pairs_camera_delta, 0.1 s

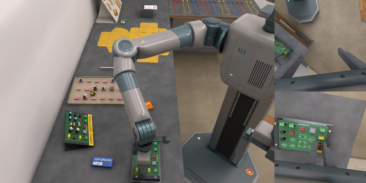R 25 327 1027, 0 73 68, -5 68 -73, 17. L 346 232 678, 0 73 68, 73 47 -50, 128. Base. Camera 992, 1 -73 -68

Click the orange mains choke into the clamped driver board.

R: position x=+0 y=+1 z=+1 grip=-17 | L: position x=+0 y=+0 z=+0 rotation rx=-0.1 ry=+0.0 rz=+0.0 | base forward=+0 left=+0 turn_left=+0.0
